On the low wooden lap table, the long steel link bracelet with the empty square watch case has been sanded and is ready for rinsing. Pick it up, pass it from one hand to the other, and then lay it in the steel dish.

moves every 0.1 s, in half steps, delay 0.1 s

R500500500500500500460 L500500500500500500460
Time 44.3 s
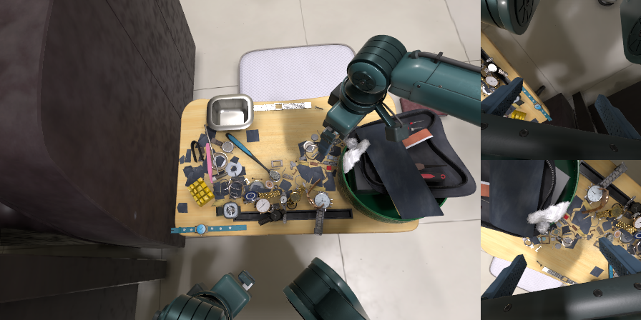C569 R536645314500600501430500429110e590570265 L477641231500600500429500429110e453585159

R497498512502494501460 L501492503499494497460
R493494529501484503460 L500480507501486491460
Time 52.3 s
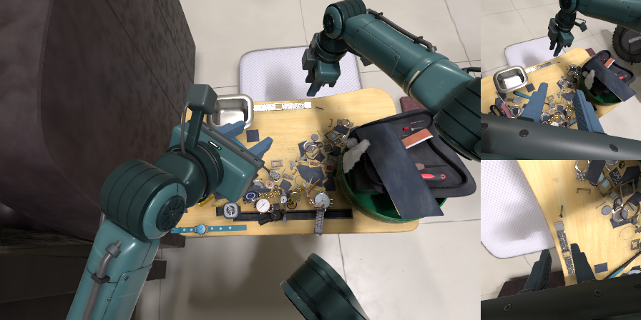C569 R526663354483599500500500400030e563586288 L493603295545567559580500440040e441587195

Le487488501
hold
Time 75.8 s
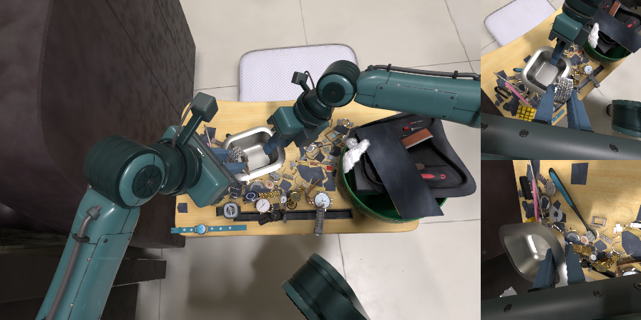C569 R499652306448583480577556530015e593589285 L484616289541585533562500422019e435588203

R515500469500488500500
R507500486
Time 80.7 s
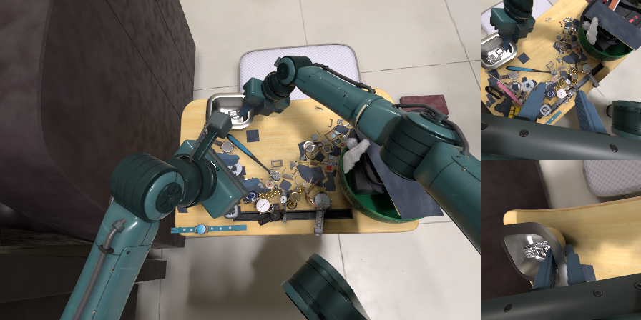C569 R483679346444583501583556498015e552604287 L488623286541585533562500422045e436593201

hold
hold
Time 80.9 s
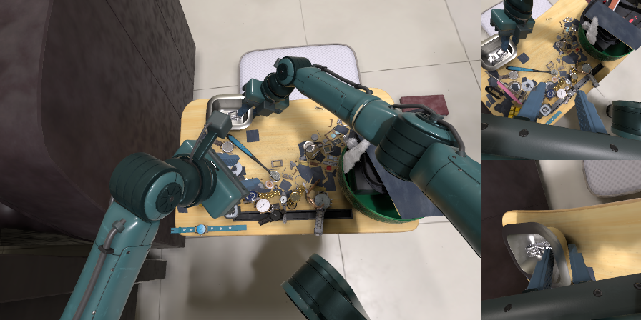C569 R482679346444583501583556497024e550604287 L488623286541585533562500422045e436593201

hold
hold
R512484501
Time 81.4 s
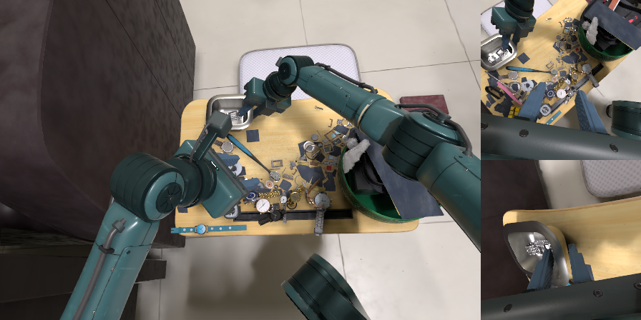C569 R484677346444583502583556497024e553604287 L488623286541585533562500422045e436593201

R537432498e578474513
R532418499
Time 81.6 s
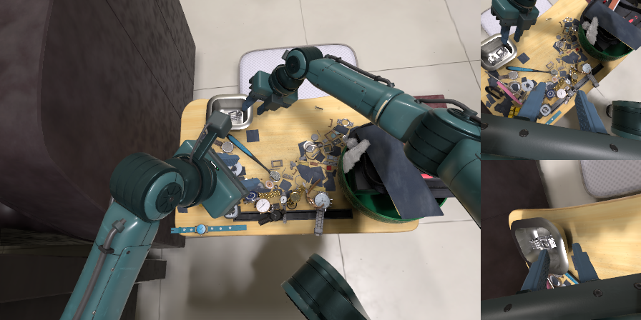C569 R488670346444583502583556497040e560603288 L488623286541585533562500422045e436593201

R523412498
R516426498
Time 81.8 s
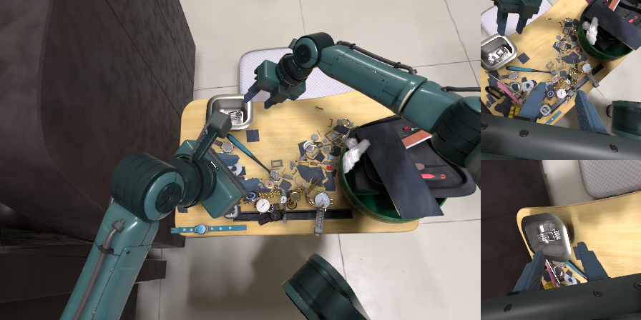C569 R491661346444583502583556498050e569599289 L488623286541585533562500422045e436593201

R507450500
R503474499
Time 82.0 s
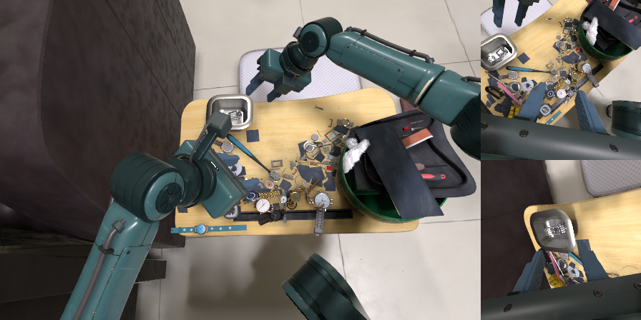C569 R493653346444583502583556498050e574596290 L488623286541585533562500422045e436593201

hold
hold
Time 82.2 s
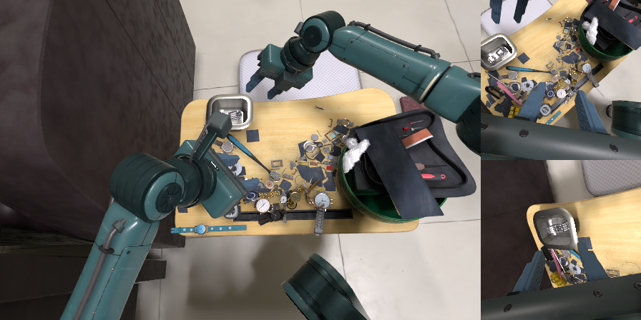C569 R493651346444583502583556497050e575595291 L488623286541585533562500422045e436593201

hold
hold
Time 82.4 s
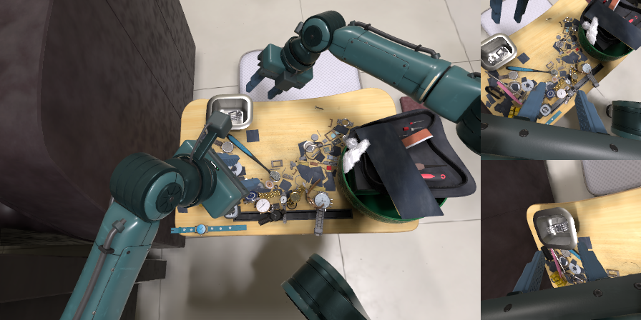C569 R493651346444583501583556497050e575595291 L488623286541585533562500422045e436593201

hold
hold
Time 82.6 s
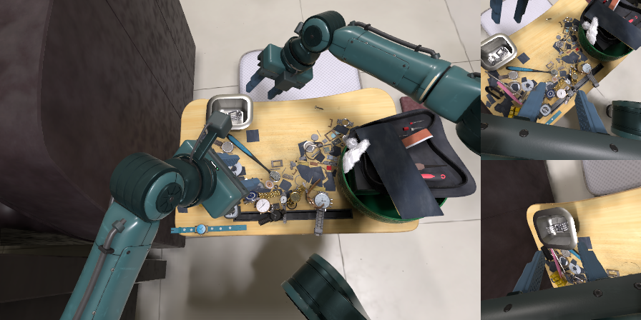C569 R493651346444583501583556497050e575595291 L488623286541585533562500422045e436593201

hold
hold
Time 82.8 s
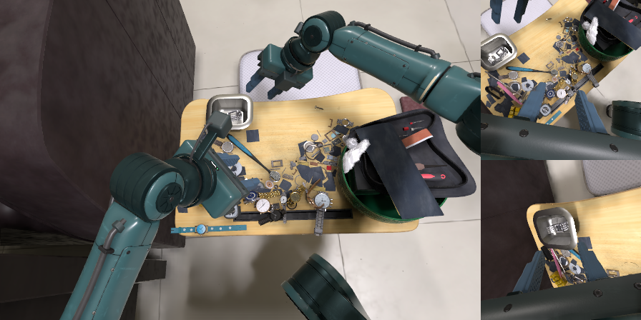C569 R493651346444583501583556497050e575595291 L488623286541585533562500422045e436593201

hold
hold
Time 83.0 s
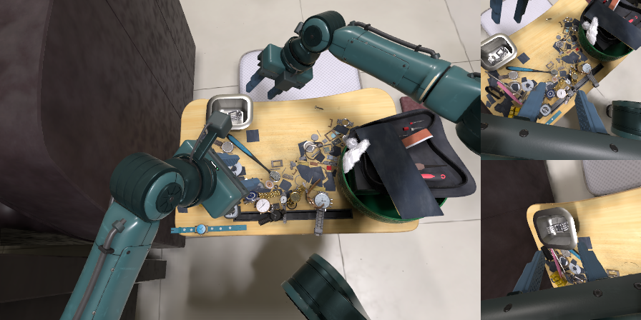C569 R493651346444583501583556497050e575595291 L488623286541585533562500422045e436593201

done
